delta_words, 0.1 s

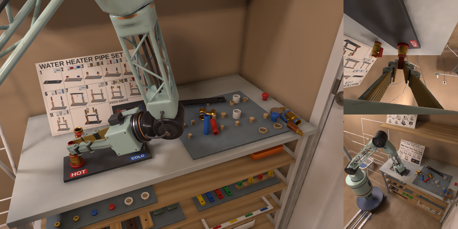R -332 522 621, -91 38 16, -17 0 -98, 21. Base. Camera 623, -2 55 83, 100 4 0

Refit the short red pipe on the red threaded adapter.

R up 3 tipaway 0 close 21 B500500500
